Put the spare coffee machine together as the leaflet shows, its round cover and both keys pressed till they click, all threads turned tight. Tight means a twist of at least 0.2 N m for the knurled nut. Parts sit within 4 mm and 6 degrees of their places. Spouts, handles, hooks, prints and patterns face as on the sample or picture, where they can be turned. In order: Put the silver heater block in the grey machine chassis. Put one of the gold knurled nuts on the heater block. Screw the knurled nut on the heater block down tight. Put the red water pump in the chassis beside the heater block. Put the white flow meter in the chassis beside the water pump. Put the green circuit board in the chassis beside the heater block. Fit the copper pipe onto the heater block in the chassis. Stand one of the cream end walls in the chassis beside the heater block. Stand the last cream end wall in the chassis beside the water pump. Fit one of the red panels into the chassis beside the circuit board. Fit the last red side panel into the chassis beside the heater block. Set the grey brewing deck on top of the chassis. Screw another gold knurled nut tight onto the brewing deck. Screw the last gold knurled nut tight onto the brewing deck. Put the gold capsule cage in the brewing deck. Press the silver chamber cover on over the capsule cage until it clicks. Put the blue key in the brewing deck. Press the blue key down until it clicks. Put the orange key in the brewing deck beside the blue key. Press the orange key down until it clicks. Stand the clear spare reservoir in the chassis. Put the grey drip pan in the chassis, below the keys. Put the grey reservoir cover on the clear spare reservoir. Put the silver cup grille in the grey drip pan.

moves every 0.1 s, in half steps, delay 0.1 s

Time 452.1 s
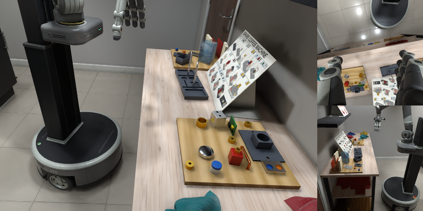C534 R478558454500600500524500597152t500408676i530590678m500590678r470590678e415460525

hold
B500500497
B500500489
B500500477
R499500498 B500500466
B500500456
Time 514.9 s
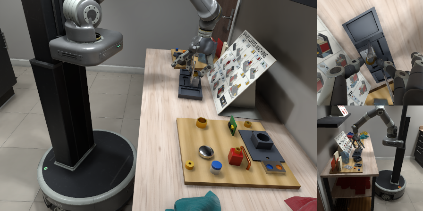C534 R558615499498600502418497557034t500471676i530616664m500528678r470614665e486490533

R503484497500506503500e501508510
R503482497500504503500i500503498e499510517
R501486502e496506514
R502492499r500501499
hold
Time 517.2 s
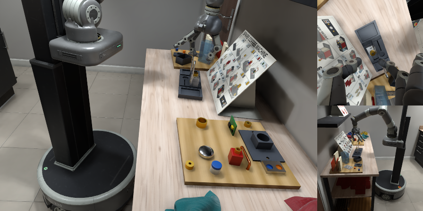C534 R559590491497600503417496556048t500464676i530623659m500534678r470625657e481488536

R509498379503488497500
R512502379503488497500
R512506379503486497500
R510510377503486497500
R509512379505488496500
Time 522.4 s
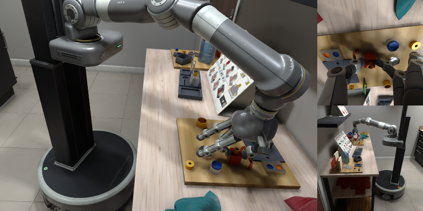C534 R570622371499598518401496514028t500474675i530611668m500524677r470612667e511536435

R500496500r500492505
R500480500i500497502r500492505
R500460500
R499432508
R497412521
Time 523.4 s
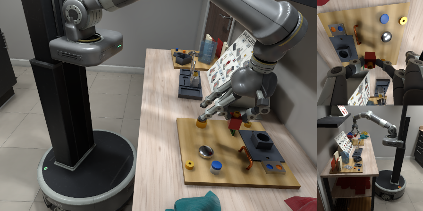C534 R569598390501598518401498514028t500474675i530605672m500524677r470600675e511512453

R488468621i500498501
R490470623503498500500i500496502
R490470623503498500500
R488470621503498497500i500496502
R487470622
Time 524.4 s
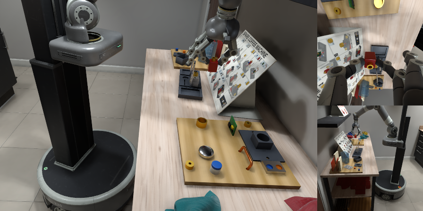C534 R562581458505597522401502511027t500474675i530598675m500524677r470600675e488478498

R490468620i500498500
R489468618503498497500
R487470620
R489484618504498499500i500498501
R492508616
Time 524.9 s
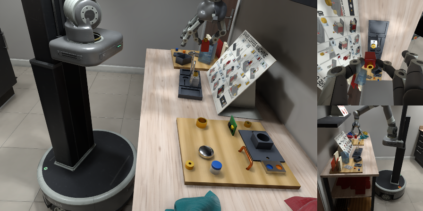C534 R559573492507597524401505510027t500474675i530596675m500524677r470600675e470469508

R493548590502500499500
R495590555502500499500
R497614521
R500622503
R499618496
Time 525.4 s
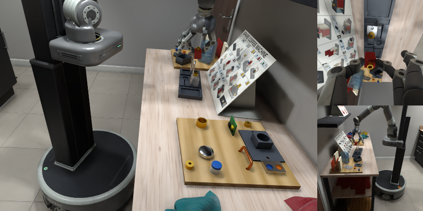C534 R557594509507596526401505510027t500474675i530594676m500524677r470600675e472472516

R499608496
R499586496e548540516
R500560494
R499532496
hold
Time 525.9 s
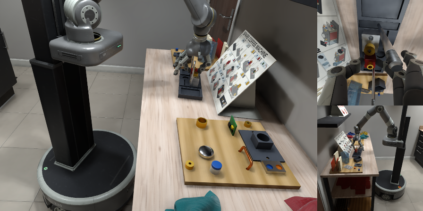C534 R557618509507596526401504510027t500474675i530594677m500524677r470600675e486483521

hold
hold
hold
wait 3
R503500503500502497500
R505502506500504497500
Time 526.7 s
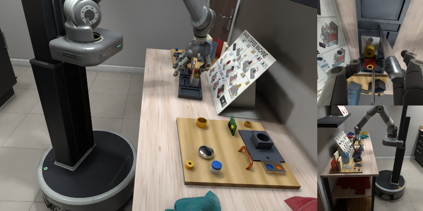C534 R557619509507596526401505510027t500474675i530594677m500524677r470600675e487484521

R504504505500504497500
R502504499
R499504498
R499502498
R493500495
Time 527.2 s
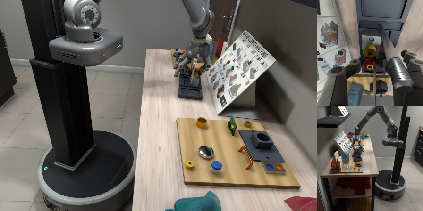C534 R558620509510596526401507512027t500474675i530594677m500524677r470600675e487484522

R489500491
R493500492500500503500
R499500498498500504500
R503502503494500508500
R505504503491500513500
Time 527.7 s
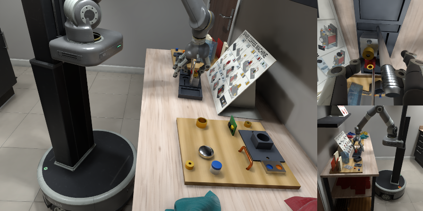C534 R557620508509596526401506512027t500474675i530594677m500524677r470600675e487484522

R507510505489500515500
R507514505489500512500
R503508503
hold
hold
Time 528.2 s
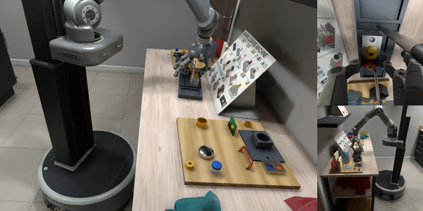C534 R558622510499598518401497512027t500474675i530594677m500524677r470600675e490490528

R500502500t500517494m500474490
Rt500506498m500491497
Rt500499500m500501500
Rt500498500m500502500
Rt500497500m500503500
Rt500496500m500503500
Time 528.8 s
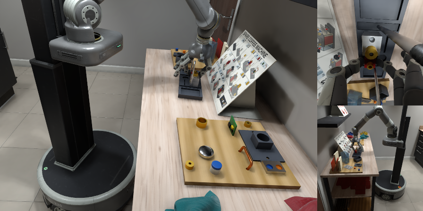C534 R558623510499598518401497512032t500471676i530594677m500527678r470600675e490490528

Rt500494500i500515492m500505500r500512493
Ri500517491r500514491
Rt500497500i500517490r500513491
Ri500516489r500509493
R500496500i500514489r500512491
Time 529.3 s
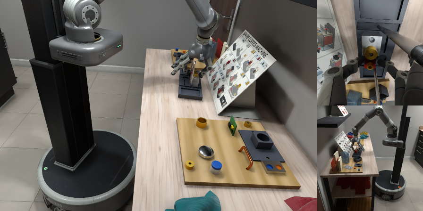C534 R558623510499598518401497512043t500466676i530611668m500532678r470613667e490490528

R500482500i500511491r500510492
R500468500
R500462500i500503498r500504497
R500464500i500502499
R500478500
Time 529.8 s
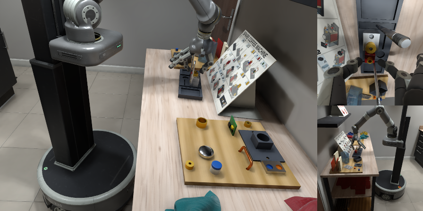C534 R558616510499598518401497512043t500466676i530625657m500532678r470625657e487487527

hold
R500500500
Rr500502498
R500498500t500495500m500505500
R500484500t500490500m500510500
R500466500
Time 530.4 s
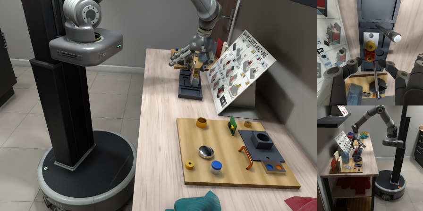C534 R558613510499598518401497512047t500464676i530625657m500534678r470623659e486486527

R499440498
R499418493501498502500
R494412468501482502500
R486422438501466502500
R480452409501452502500
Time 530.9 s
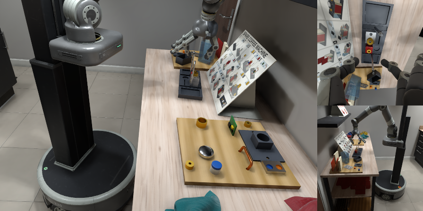C534 R557594505497598518400497503062t500456676i530625657m500542678r470623659e478478522

R477482391501442502500
R476498383501438502500
R474504385501438502500
R476506386501438502500
R478506386500438503500
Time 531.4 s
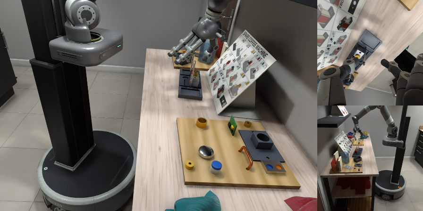C534 R550590474487598515414497448062t500456676i530625657m500542678r470623659e481474505

R480510385500438503500
R486512386500438500500
R490514384500440500500
R493516385498442501500
R497520386498442501500
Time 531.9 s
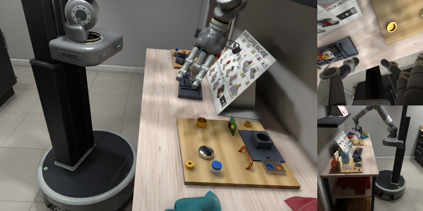C534 R546593442480598506459497409062t500456676i530625657m500542678r470623659e489477490

R501522388498444501500
R505524387498444501500
R509526389500444500500
R512530389500446500500
R515530389497448500500
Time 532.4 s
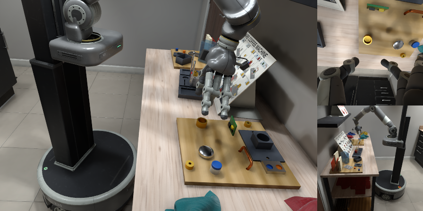C534 R547600410478597494512497401062t500456676i530625657m500542678r470623659e498485475

R518532389497448500500
R516532391497448500500
R516532391499448498500
R518530392499448498500
R516530399496452498500
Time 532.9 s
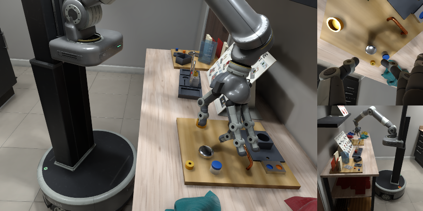C534 R552609378482597484559497420062t500456676i530625657m500542678r470623659e503497456

R512530416496460498500
R510526447499474498500
R508524472499486498500
R505514490
hold
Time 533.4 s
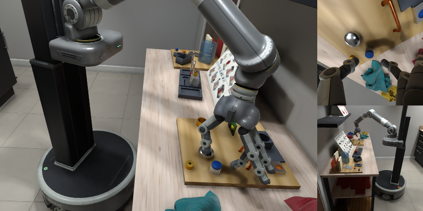C534 R554617362487597479579497439062t500456676i530625657m500542678r470623659e503507443

hold
hold
hold
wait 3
R498510501t500508500m500492500r500502498
R498520501t500512500m500488500
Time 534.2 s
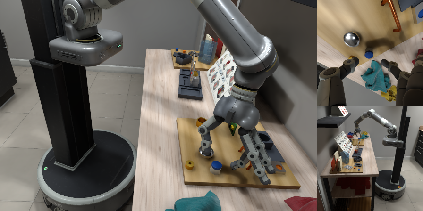C534 R555617362488597478579496438062t500456676i530625657m500542678r470623659e503507443

R499528498t500512500
R499530498t500512500m500488500
R500526500t500512500m500489500
R501520502t500505500m500497500
R501510502t500506498i500498501m500491497r500501499
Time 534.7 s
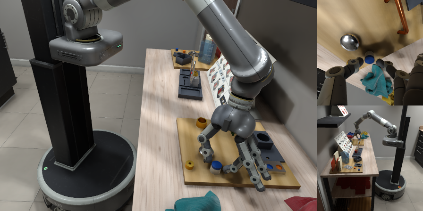C534 R554624362488597479579496438032t500471676i530625657m500526678r470622660e505510442

Rt500514495i500495504m500480492r500498501
Rt500521492i500492507m500468487r500495504
Rt500522492i500492506m500469487r500493506
Ri500492506r500494504
Ri500492506r500495503
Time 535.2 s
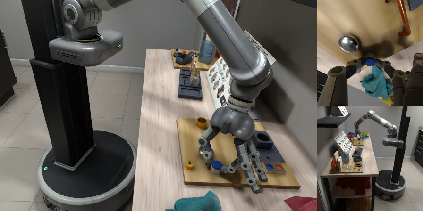C534 R554625362488597478579496438023t500475675i530618663m500521677r470614666e505511442

Ri500492505m500469486r500496503
Ri500492505r500493504
Ri500492505r500493504
Ri500492505r500497502
Ri500492504r500496502
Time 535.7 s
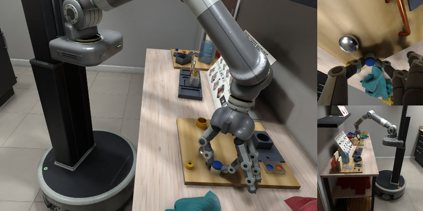C534 R554625362488597478579496438023t500476675i530606671m500522677r470605672e505511442

hold
R500498500r500498501
R500484500i500496502r500497501
R500468506500498500500
R498456534500484500500
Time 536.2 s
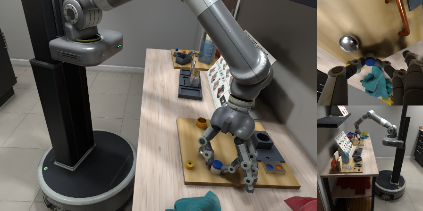C534 R554624362488597478579496438023t500476675i530598675m500522677r470601674e505510442

R495452568500470500500r500496502
R496452596500460500500
R495460610500452500500
R493466614501450502500
R493466614501450502500
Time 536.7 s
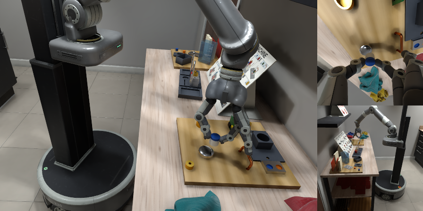C534 R554612382496597475594495465023t500476675i530595677m500522677r470596676e496490455

R494464616501448502500
R494464616501450502500
R493466614501450502500
R493466614501450502500
R495466613501450502500
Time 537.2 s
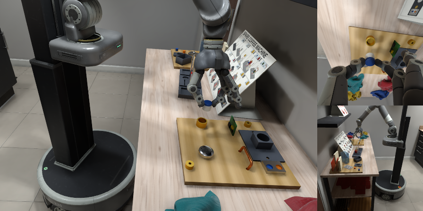C534 R552602414508597476599495515023t500476675i530595677m500522677r470596676e480473469

R495466613501450502500
R495466613501448502500
R495464613501450502500
R495466613501450502500
R497466613501450502500
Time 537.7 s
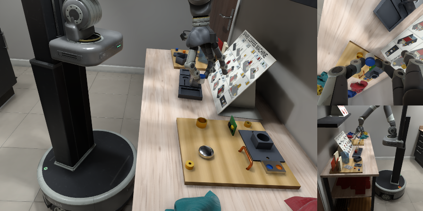C534 R550592446518597482580496561023t500476675i530595677m500522677r470596676e463463478

R496466612501450502500
R495466613503450500500
R496466615503450500500
R497464613501448502500
R497466613501448502500
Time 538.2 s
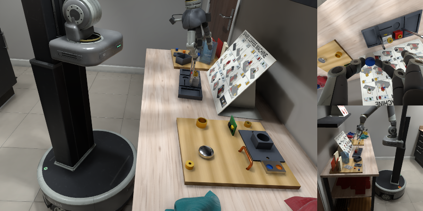C534 R548582478524597493541496591023t500476675i530595677m500522677r470596676e450460484

R497472613503450500500
R498496610503452500500
R500528601501456502500
R501572565501470502500
R502604530503486500500
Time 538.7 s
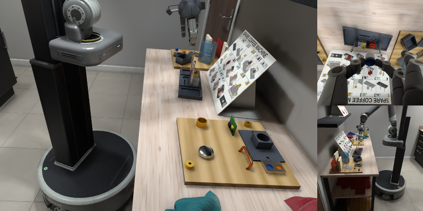C534 R547580509524597504494497600023t500476675i530595677m500522677r470596676e450459487

R501618510
R500620500502500499500e586530510
R499610498
R500598497
R500572494
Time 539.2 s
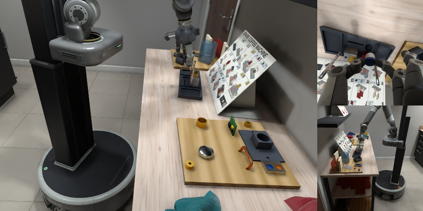C534 R547611514523597507487496599023t500476675i530595677m500522677r470596676e472467489

R499546496
R499522498
hold
hold
hold
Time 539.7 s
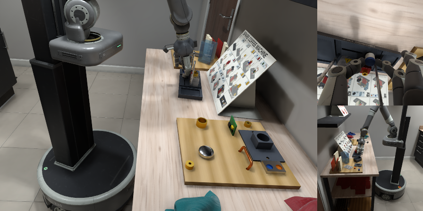C534 R547622513524597507488496599023t500476675i530595677m500522677r470596676e481471492

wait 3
R502502499
R502506499
R500510497
R500512497
R500512500
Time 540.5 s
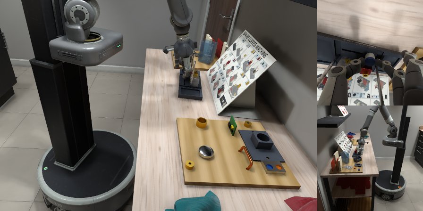C534 R547624513524597507488496599023t500476675i530595677m500522677r470596676e482472492

R500512500
R500508500
hold
hold
Rt500520492m500470487r500499500
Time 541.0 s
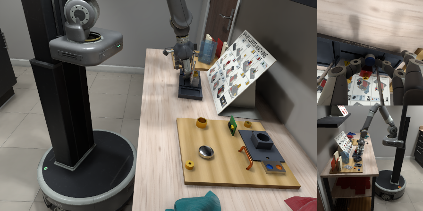C534 R548625513524597507488496599023t500476675i530595677m500522677r470596676e483473492

Rt500510497m500485495
Rt500499500m500500501r500501500
Rt500498500m500501500r500501500
Rt500497500m500502500
Rt500497499m500503499
Rt500498500
hold
Rt500498501i500514493m500502501r500513493
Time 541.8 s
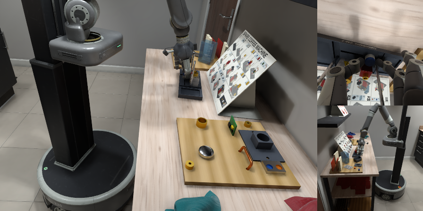C534 R548625513524597507488496599031t500472675i530595677m500526677r470596676e483473492

R500492500i500519490m500502501r500517490
R500480500t500498501i500518489m500502501r500516490
R499472498i500512491m500502500r500514490
R499472498i500510492r500513490
R500480500t500499500i500511491m500501500r500511491
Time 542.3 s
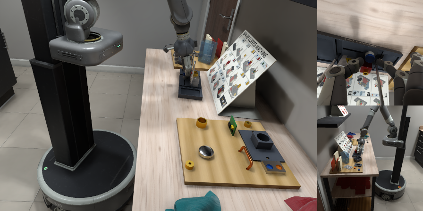C534 R547621513524597507488496599035t500470676i530615665m500528678r470615664e480471491

hold
hold
R500498500t500499500m500501501
R494484500t500491500i500501499m500509501
R486468502t500482500m500517500
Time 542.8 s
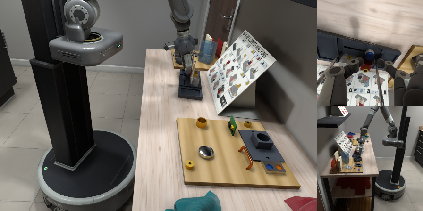C534 R547619513524597507488496599038t500469676i530624657m500530678r470624657e478470490

R468446506t500475500m500524500
R448428510t500477500m500522500
R434416512
R428410509498504501500
R441414490500520506500m500503499
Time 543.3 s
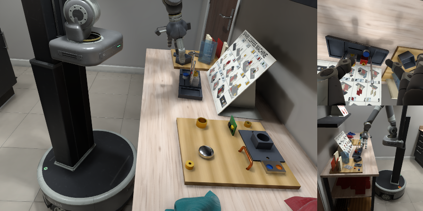C534 R535600515525597506488496599091t500442676i530624657m500556679r470624657e458461489

R460426469501540507500
R495456449501554510500
R525486434502562511500
R542502426503566513500
R542504424504566510500
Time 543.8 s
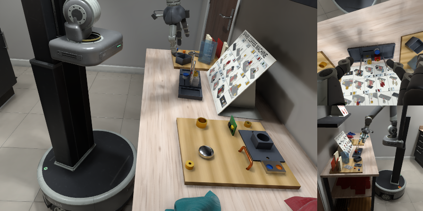C534 R531587503518598498533495594095t500440676i530625657m500558678r470624657e441458488

R538504425504564507500
R539506426505564509500
R541506428507564508500
R541506425507564505500
R538504425507564505500
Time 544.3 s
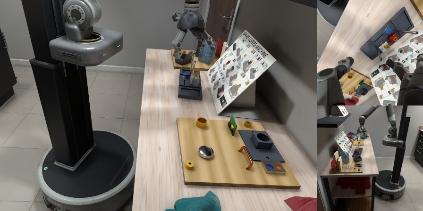C534 R543589482507600496583496555095t500440676i530625657m500558678r470624657e456461484

R538504425508562503500
R539506426508562501500
R538506425508564501500
R539504426508564501500
R541504425509562498500
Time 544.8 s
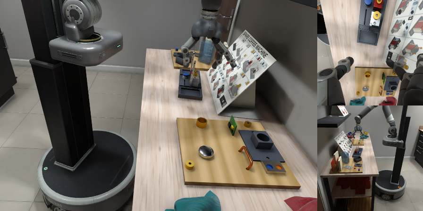C534 R553590461503600501600497495095t500440676i530625657m500558678r470624657e469466478

R538506425509562495500
R535506425509564495500
R537504426509564495500e532522483
R538504428508562493500
R538506428506562492500
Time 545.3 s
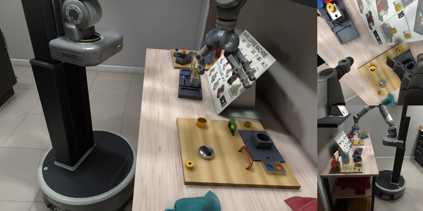C534 R565592440508599507578498437095t500440676i530625657m500558678r470624657e480472471

R537506426505564490500
R537506426505564490500
R536508429504564489500
R536520429501564489500
R535536433499558490500
